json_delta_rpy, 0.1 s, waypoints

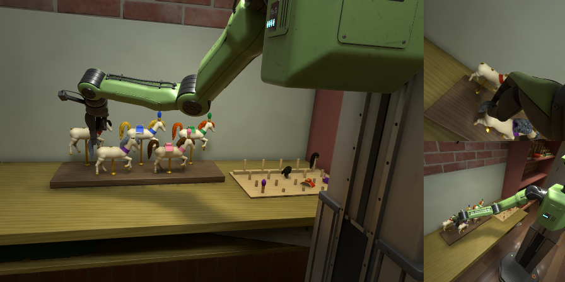R 486 -584 148, 1 -6 -100, 7 -100 6, 2, tips 16 34 124, 16 56 125, 7 45 63, -10 43 56. Base. Camera 293 420 412, -19 -95 -25, -98 18 7

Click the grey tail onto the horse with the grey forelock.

{"arm": {"position": {"x": -5.3, "y": 0.9, "z": 3.7}, "rotation": {"roll": -1.8, "pitch": -4.5, "yaw": -2.0}, "grip": 0.00, "thumb": {"thumb_x": 0.6, "thumb_y": 11.3, "thumb_z": -3.3}, "index": {"index_x": 1.4, "index_y": -9.5, "index_z": -3.4}, "middle": {"middle_x": 0.0, "middle_y": 0.0, "middle_z": -0.1}, "ring": {"ring_x": 0.0, "ring_y": 0.0, "ring_z": -0.1}}, "base": {"forward": -0.2, "left": 0.0, "turn_left": -0.1}}
